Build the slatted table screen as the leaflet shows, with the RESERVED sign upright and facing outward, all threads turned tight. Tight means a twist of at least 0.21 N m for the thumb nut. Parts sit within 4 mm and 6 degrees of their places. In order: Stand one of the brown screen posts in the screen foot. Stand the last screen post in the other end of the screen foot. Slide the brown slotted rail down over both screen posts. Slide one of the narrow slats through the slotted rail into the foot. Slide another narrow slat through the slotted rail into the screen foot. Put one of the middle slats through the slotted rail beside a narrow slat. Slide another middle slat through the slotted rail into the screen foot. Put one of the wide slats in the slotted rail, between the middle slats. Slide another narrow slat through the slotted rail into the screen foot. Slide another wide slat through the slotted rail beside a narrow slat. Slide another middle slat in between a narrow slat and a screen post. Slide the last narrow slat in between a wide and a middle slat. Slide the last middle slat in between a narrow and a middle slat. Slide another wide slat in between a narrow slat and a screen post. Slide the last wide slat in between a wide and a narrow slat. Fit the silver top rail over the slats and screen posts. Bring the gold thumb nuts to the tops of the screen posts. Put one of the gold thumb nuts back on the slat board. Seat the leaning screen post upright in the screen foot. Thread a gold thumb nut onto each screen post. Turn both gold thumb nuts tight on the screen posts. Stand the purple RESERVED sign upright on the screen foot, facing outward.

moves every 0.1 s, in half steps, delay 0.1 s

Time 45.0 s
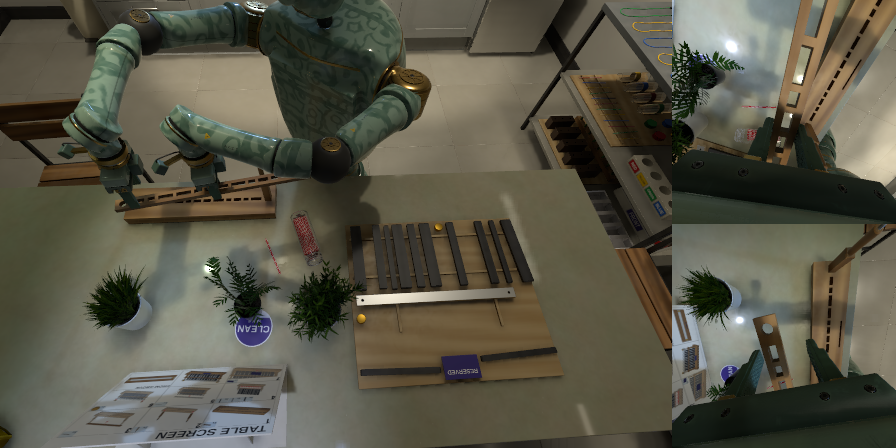C562 R372680367488599498476499597060e381623439 L418683374499600501477499597030e491636360

B506461446
B505464450
B504475464
B502487482
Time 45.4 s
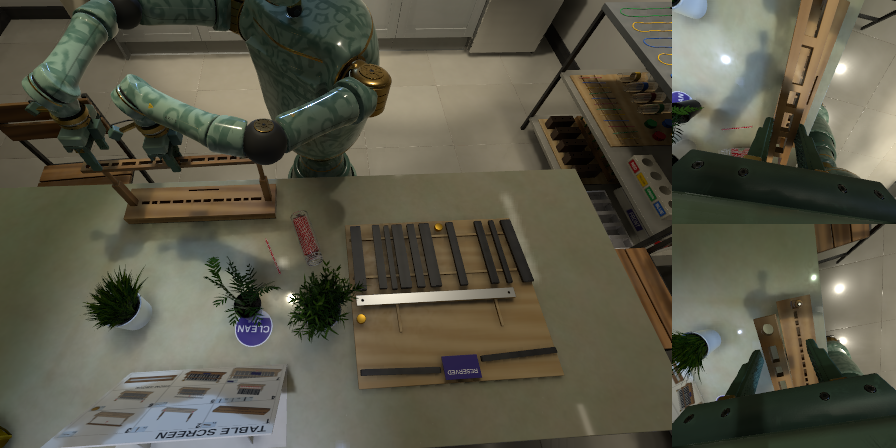C562 R342680395488599499491500600060e364623464 L389684395501600500492500600030e460636370

hold
hold
hold
hold
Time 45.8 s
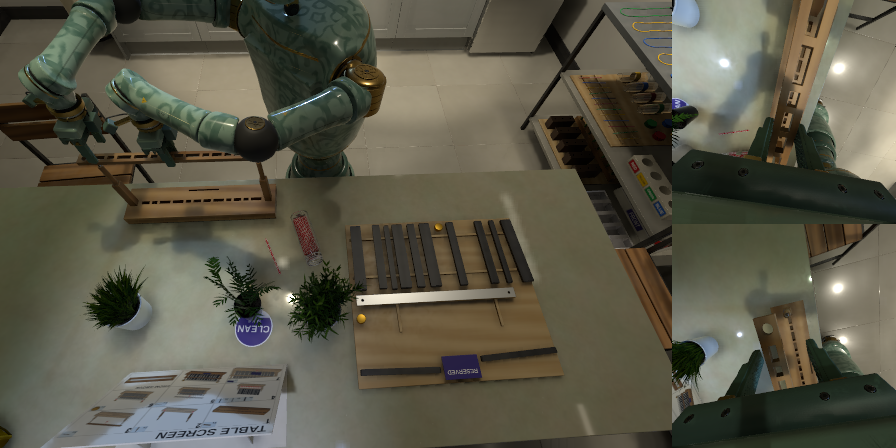C562 R340680398488599500493499600060e361623470 L387683397500600500494500600030e454636372

hold
hold
hold
hold
